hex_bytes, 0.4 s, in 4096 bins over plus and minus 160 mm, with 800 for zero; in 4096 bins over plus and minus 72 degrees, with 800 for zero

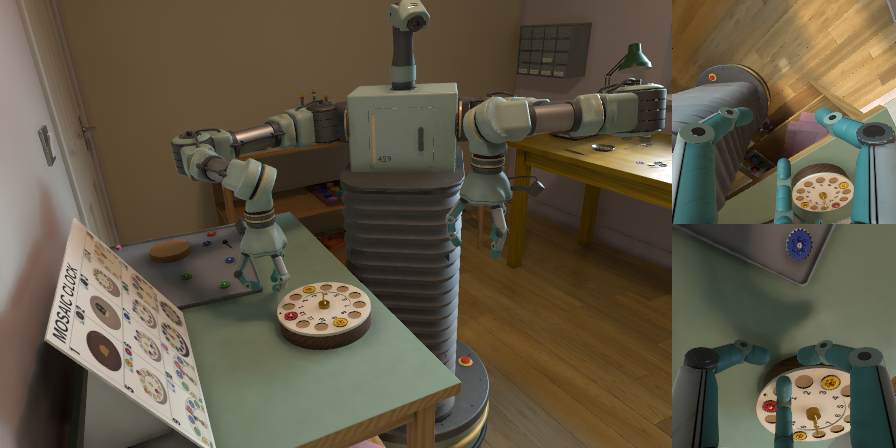R -175 513 886, 0 100 0, 98 0 20, 33, tips 0 -25 133, 21 12 133, -21 12 133. L 267 421 861, 0 100 0, 24 0 -97, 80, tips 0 48 147, 42 -24 147, -41 -24 146. Base. Camera 1368, -2 39 92, 100 6 0

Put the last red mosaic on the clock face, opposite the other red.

CFD5AE7FF80C7FF87EC1E8008008008008008008008008007FC7FD7FF800800800703800800800800800800800800800800800800
